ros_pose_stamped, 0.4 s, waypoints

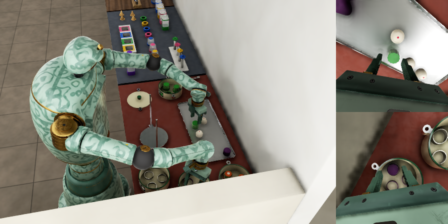R 581 -226 862, -17 -29 -94, -86 52 0, 53. L 597 216 846, 1 1 -100, 58 -81 0, 54. Base. Camera 504 -1017 2134, -4 70 -71, 100 7 2
right_pose: {position: {x: 0.5812, y: -0.2260, z: 0.8623}, orientation: {x: 0.483, y: -0.858, z: 0.086, w: 0.150}}
right_gripper: {position: 0.0534}
left_pose: {position: {x: 0.5968, y: 0.2163, z: 0.8456}, orientation: {x: -0.952, y: -0.306, z: -0.005, w: 0.004}}
left_gripper: {position: 0.0536}
base: {forward: 0.0000, left: 0.0000, turn_left: 0.000}

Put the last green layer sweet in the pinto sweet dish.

right_pose: {position: {x: 0.5813, y: -0.2260, z: 0.8621}, orientation: {x: 0.483, y: -0.858, z: 0.086, w: 0.150}}
left_pose: {position: {x: 0.5975, y: 0.2082, z: 0.8118}, orientation: {x: -0.952, y: -0.307, z: -0.007, w: 0.004}}
left_gripper: {position: 0.0476}
